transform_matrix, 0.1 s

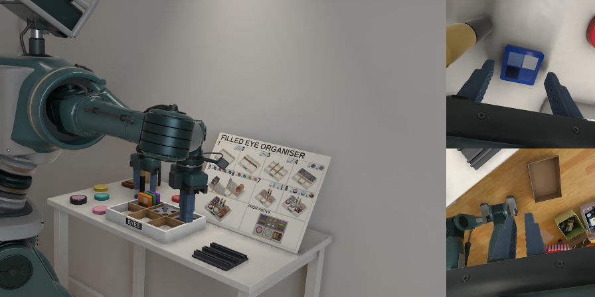R 298 -302 159, 0 0 -100, -5 -100 0, 13. L 460 264 38, 0 0 -100, 33 -94 0, 69. Base. Camera -296 -1292 604, 56 80 -23, 83 -56 7
right matrix: 0.999 -0.050 -0.001 0.298 -0.050 -0.999 0.005 -0.302 -0.001 -0.005 -1.000 0.159; gripper: 0.013
left matrix: 0.944 0.329 0.001 0.460 0.329 -0.944 -0.004 0.264 0.000 0.004 -1.000 0.038; gripper: 0.069
base: 0.000 0.000 0.000

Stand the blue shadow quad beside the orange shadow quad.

right matrix: 0.999 -0.050 -0.001 0.298 -0.050 -0.999 0.005 -0.302 -0.002 -0.005 -1.000 0.160
left matrix: 0.945 0.328 0.003 0.460 0.328 -0.945 0.000 0.265 0.002 0.001 -1.000 0.037
